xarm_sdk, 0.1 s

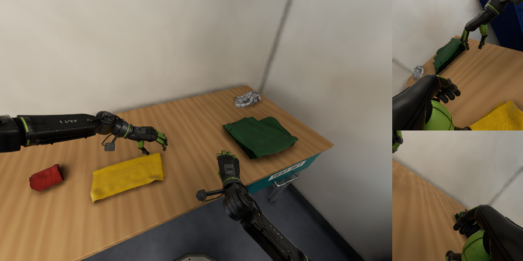R 462 -101 868, 56 -1 -83, 83 1 56, 39, tips 14 20 124, 21 74 125, 4 75 125, -13 75 122, -27 76 109. L 518 176 900, 4 -20 -98, -24 95 -20, 60, tips 15 -9 124, 21 -84 125, 4 -84 125, -13 -85 122, -28 -87 109. Base. Head 0 43. Camera 107 2 1403, 73 0 -68, 0 -100 0
right.set_servo_cartesian([462.3, -101.0, 867.7, 146.1, 0.6, 90.0])
right.set_gripper_position(349)
right.move_thumb(14.5, 20.0, 124.2)
right.move_index(21.2, 74.1, 125.3)
right.move_middle(3.6, 74.8, 125.3)
right.move_ring(-12.9, 74.7, 121.9)
right.move_little(-27.0, 76.4, 109.2)
left.set_servo_cartesian([517.7, 175.7, 900.4, -168.5, -0.7, -165.7])
left.set_gripper_position(529)
left.move_thumb(14.6, -9.2, 124.3)
left.move_index(21.3, -83.8, 125.3)
left.move_middle(4.0, -84.0, 125.0)
left.move_ring(-12.5, -84.5, 121.6)
left.move_little(-27.8, -87.0, 109.4)
base.move(0.0, 0.0, 0.0)
head.move(-0.1, 43.0)

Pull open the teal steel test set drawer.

right.set_servo_cartesian([461.7, -101.1, 867.9, 146.1, 0.6, 90.0])
right.set_gripper_position(351)
right.move_thumb(14.6, 19.7, 124.2)
right.move_index(21.2, 73.8, 125.3)
right.move_middle(3.6, 74.9, 125.3)
right.move_ring(-12.9, 74.8, 121.9)
right.move_little(-27.1, 76.6, 109.2)
left.set_servo_cartesian([517.2, 175.5, 900.8, -168.5, -0.6, -165.7])
left.set_gripper_position(530)
left.move_thumb(14.7, -9.8, 124.3)
left.move_index(21.2, -84.0, 125.3)
left.move_middle(4.1, -84.2, 125.1)
left.move_ring(-12.5, -84.7, 121.6)
left.move_little(-27.6, -86.1, 109.4)
base.move(13.8, -19.3, -6.6)
